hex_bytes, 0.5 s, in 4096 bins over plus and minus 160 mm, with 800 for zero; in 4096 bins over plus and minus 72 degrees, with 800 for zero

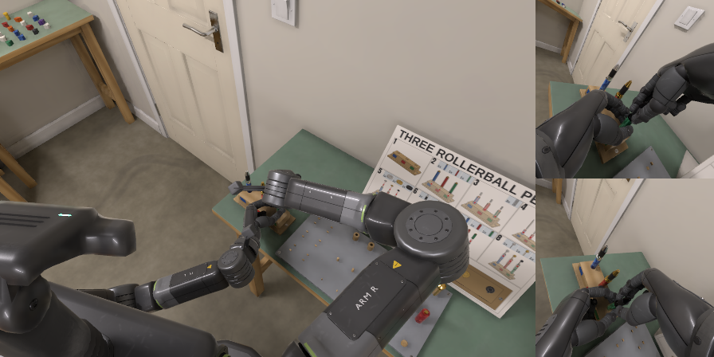R -8 774 521, 0 100 0, 7 0 100, 7, tips 15 33 124, 25 56 126, 6 55 125, -10 41 66, -21 39 60. L -9 812 519, 80 31 52, 55 0 -84, 8, tips 15 -36 124, 24 -58 125, 7 -60 126, -10 -42 56, -22 -41 51. Base. Camera 868, -4 79 61, 100 5 0

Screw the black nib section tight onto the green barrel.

80580480880A7FCCE4FFF81C9307997D879D7CD7F27A17C88008007DA8157FF7DC7FF7FC7FD800800800FFF8008008007F88137F3800800800800800800800800800800800800
